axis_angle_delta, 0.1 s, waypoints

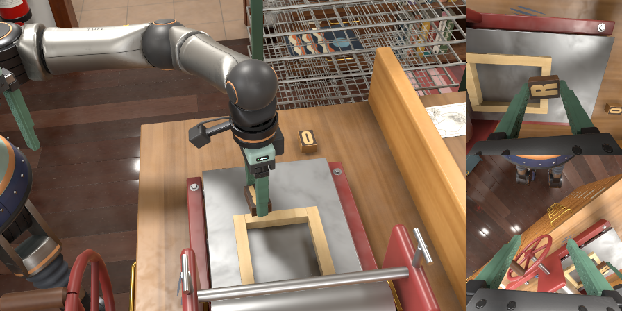R 343 58 347, 0 0 -100, 0 100 0, 80. L 537 336 155, 0 1 -100, -80 60 0, 49. Camera 888 -105 810, -48 53 -70, 77 63 -5

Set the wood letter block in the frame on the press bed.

right position: 0.0 0.0 0.0
left position: 1.4 -1.7 -0.7; rotation: -0.05 -0.07 -1.00 6.0; gripper: 3.9
